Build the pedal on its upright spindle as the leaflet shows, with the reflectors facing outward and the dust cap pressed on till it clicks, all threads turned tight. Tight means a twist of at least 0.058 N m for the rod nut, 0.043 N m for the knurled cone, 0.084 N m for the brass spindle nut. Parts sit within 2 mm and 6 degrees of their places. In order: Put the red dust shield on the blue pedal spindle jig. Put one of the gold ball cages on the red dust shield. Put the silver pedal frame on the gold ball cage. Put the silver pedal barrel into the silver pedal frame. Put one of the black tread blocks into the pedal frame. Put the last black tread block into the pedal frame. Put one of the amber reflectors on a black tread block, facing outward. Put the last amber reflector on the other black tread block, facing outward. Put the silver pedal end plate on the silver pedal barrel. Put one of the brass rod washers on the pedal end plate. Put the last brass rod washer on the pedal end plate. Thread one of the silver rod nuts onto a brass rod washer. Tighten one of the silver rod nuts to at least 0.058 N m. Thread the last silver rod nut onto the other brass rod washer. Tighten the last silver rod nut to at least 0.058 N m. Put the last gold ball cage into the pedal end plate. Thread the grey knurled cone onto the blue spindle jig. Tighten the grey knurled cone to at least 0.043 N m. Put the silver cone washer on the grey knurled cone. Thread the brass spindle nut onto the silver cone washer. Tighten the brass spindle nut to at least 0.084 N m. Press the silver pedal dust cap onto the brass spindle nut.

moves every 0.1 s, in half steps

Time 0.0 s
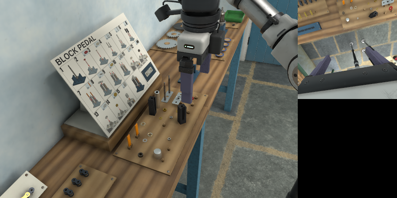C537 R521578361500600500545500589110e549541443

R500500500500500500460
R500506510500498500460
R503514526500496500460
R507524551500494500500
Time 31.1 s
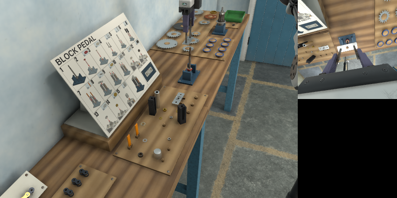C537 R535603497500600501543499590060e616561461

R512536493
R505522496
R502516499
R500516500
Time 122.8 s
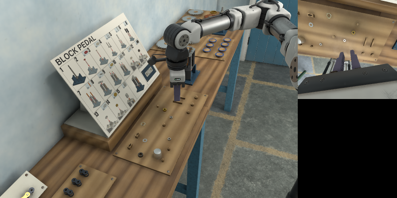C537 R515638424500600500499500600020e597581466

R470528401500428500500e415514499
R469530404500430500500
R470532409500432500500
R475538418500436500500
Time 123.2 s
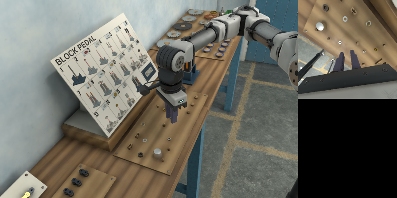C537 R509645404500600500448500585020e578584465

R483538444500450500500e447516489
R492534471498466501500e471510490
R496520488498484501500
hold
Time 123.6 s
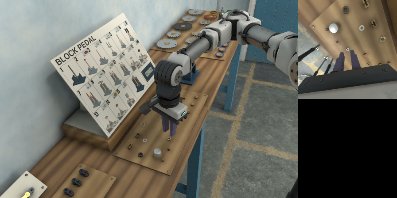C537 R507650398500600500431500572020e570587463

R501500502500500500500
hold
hold
R498500501
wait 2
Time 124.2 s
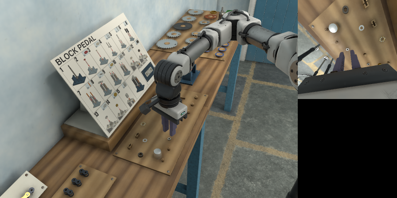C537 R507650398500600500431500572020e570587463

hold
R500508500
R498516501
R498526501
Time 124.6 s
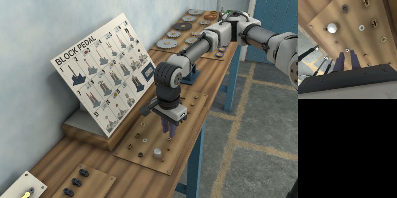C537 R507653398500600500431500572020e570588463

R500532500
R500530500
R500520500
R500512500
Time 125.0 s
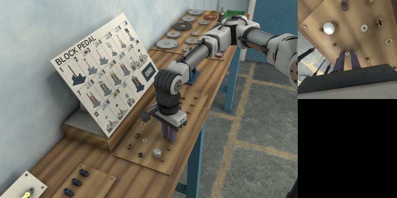C537 R507658398500600500431500572020e570591462

R500508500
hold
hold
R500500500500500500495
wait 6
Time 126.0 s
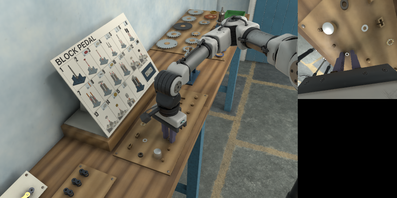C537 R507659398500600500431500572020e570592462

hold
R500500500500500500495
hold
R500500500500500500497
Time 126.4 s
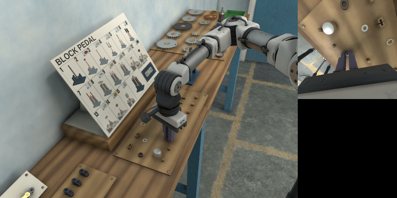C537 R507659398500600500431500572010e570592462

hold
hold
hold
R500482500
R501462502500498500500
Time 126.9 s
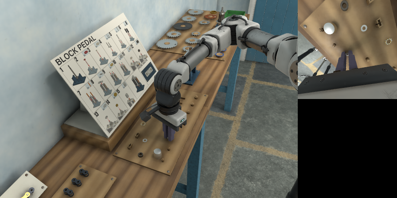C537 R507656398500600500431500572010e570591462

R506444521502486499500
R513434541500474500500
R521442568499464498500e567460516
R527458588499458498500e584466515
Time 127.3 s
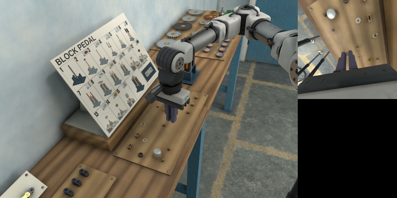C537 R510645407500600500419500559010e579584465

R530468599500454500500e593478510
R530470599500454500500e589484505
R530468599502454499500e577484500
R532470597502454499500e574484497
